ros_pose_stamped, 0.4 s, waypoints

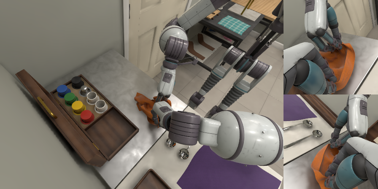R 544 -211 66, -2 0 -100, 93 37 -2, 0, tips 21 45 154, 28 64 155, 6 63 154. L 649 -143 65, 0 2 -100, 43 90 2, 0, tips 21 -47 153, 30 -65 155, 6 -62 154. Base. Camera 931 -65 674, -45 -32 -83, -68 73 8
right_pose: {position: {x: 0.5437, y: -0.2110, z: 0.0664}, orientation: {x: -0.562, y: -0.827, z: 0.007, w: 0.009}}
right_gripper: {position: 0.0000}
right_thumb: {thumb_x: 0.0208, thumb_y: 0.0449, thumb_z: 0.1544}
right_index: {index_x: 0.0283, index_y: 0.0635, index_z: 0.1550}
right_middle: {middle_x: 0.0055, middle_y: 0.0625, middle_z: 0.1543}
left_pose: {position: {x: 0.6493, y: -0.1434, z: 0.0650}, orientation: {x: -0.223, y: -0.975, z: -0.012, w: 0.001}}
left_gripper: {position: 0.0000}
left_thumb: {thumb_x: 0.0206, thumb_y: -0.0469, thumb_z: 0.1533}
left_index: {index_x: 0.0295, index_y: -0.0649, index_z: 0.1551}
left_middle: {middle_x: 0.0056, middle_y: -0.0622, middle_z: 0.1537}
base: {forward: 0.0000, left: 0.0000, turn_left: 0.000}

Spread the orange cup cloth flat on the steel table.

right_pose: {position: {x: 0.5603, y: -0.2241, z: 0.0992}, orientation: {x: -0.540, y: -0.842, z: 0.007, w: 0.009}}
right_thumb: {thumb_x: 0.0234, thumb_y: 0.0676, thumb_z: 0.1468}
right_index: {index_x: 0.0285, index_y: 0.0494, index_z: 0.1492}
right_middle: {middle_x: 0.0061, middle_y: 0.0572, middle_z: 0.1514}
left_pose: {position: {x: 0.6519, y: -0.1444, z: 0.1019}, orientation: {x: -0.092, y: -0.996, z: -0.013, w: 0.003}}
left_thumb: {thumb_x: 0.0227, thumb_y: -0.0648, thumb_z: 0.1474}
left_index: {index_x: 0.0289, index_y: -0.0520, index_z: 0.1499}
left_middle: {middle_x: 0.0065, middle_y: -0.0584, middle_z: 0.1519}
